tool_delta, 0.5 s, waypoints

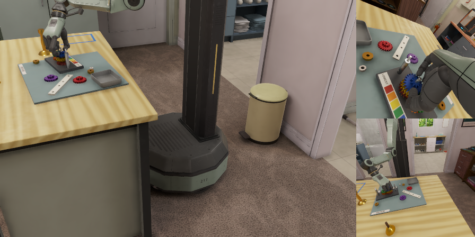R -541 604 1554, 7 100 -2, -29 0 -96, 23, tips 23 27 129, 23 85 130, 8 52 90, -14 49 80. Base. Camera 1418, 1 52 85, 100 -2 0

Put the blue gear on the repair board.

R500500500500499500492t500505500i500494500m500500500r500500500 B500500500
